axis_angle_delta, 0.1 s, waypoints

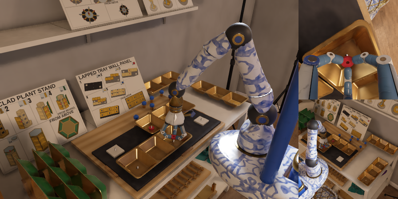R 367 178 64, -5 5 -100, -49 87 7, 23, tips 0 -21 132, 17 8 132, -17 9 132. Base. Camera -185 932 810, 60 -63 -50, -72 -69 1

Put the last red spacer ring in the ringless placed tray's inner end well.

position: 0.0 -0.1 -0.6; rotation: 0.85 0.53 0.05 0.2; gripper: 0.8; thumb: 0.0 0.4 -0.2; index: -0.3 -0.3 -0.2; middle: 0.3 -0.3 -0.2
base: 0.0 0.0 0.0
